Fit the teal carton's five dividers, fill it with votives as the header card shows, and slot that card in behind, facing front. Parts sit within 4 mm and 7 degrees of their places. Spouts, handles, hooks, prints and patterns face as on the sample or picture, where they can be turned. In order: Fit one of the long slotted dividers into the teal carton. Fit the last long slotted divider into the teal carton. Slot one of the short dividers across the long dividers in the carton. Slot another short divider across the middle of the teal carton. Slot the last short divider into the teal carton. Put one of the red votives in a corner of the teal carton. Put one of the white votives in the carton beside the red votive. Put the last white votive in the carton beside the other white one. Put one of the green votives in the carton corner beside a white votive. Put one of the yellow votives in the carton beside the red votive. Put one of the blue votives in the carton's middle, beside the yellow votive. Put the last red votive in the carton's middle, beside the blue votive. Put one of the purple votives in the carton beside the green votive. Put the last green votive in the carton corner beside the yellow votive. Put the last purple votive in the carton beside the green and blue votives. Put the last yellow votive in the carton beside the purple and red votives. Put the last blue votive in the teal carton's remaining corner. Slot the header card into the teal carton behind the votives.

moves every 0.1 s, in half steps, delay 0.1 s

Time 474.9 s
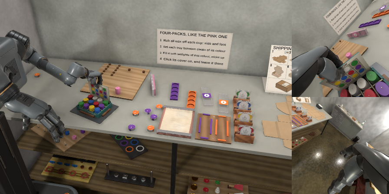C536 R418641408500600500598500479096t517487622i529606623m506607625r482607621e304601402 L422733612509599514444517419000t517461623i524447624m506447624r486457556e322685625

Lt500496498i500502499m500502499
L500502500t500501500i500499500m500499500
Lt500501500
Lt500501500i500498500m500498500
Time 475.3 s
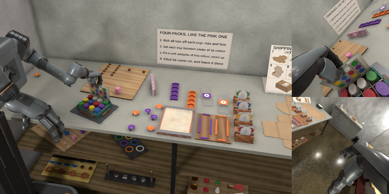C536 R418641408500600500598500479096t517487622i529606623m506607625r482607621e304601402 L421734612509599514444517419000t517463623i524445625m506446624r486457556e322685624

Lt500502500i500497500m500497500
L500498500t500506500i501493500m500492500r500501502
L500484500t500509500i501490500m500489500r500501505
L502468499t500507500r500501505
L504460500r500501505e508492507
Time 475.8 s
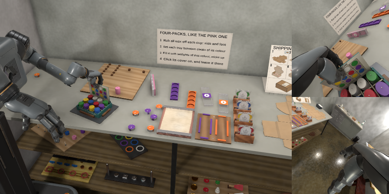C536 R418641408500600500598500479096t517487622i529606623m506607625r482607621e304601402 L422731612509599514444517419016t517470623i525437625m506437624r487458559e322685625

L510454497r500501505e516492509
L521452493r500501504
L534448491r500501503
L545448487r500501502
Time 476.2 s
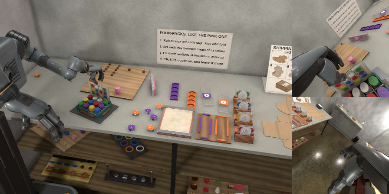C536 R418641408500600500598500479096t517487622i529606623m506607625r482607621e304601402 L425721611509599514444517419021t517472623i525434625m506434624r487459565e328685626

L553450485t500504500i500497500m500497500
L551456485t500509500i501491500m500491500e569506502
L541464487t500511500i501489500m500489500
L528474492
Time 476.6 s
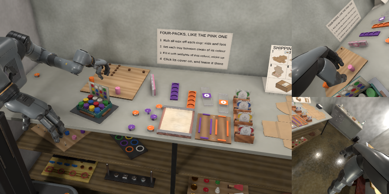C536 R418641408500600500598500479096t517487622i529606623m506607625r482607621e304601402 L435711608508599514444516419033t517478623i526429625m506428624r487460566e342687626

L516484496
L508492498
hold
hold
